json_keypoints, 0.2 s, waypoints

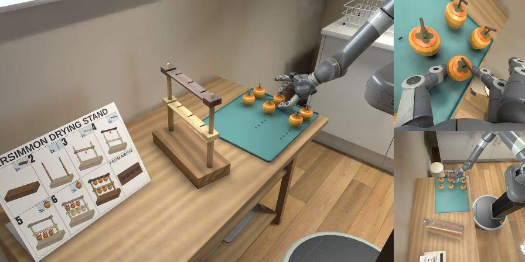R 619 -189 841, 64 23 -73, 61 -73 31, 49, tips 0 -38 176, 30 112 167, 0 35 178, -30 109 170. Camera -125 995 1622, 61 -54 -58, -66 -75 1
{"arm": {"points": [542.1, -216.6, 928.7, 598.2, -163.9, 830.2, 640.7, -214.4, 852.0], "thumb": [0.0, -37.7, 175.6], "index": [30.3, 112.2, 166.6], "middle": [0.0, 35.1, 177.9], "ring": [-30.3, 108.7, 169.8]}}

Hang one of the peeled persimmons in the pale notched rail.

{"arm": {"points": [542.2, -216.6, 935.5, 602.8, -169.4, 839.4, 636.3, -209.1, 856.6], "thumb": [0.0, -30.5, 173.9], "index": [30.3, 104.2, 171.6], "middle": [0.0, 24.0, 175.1]}}
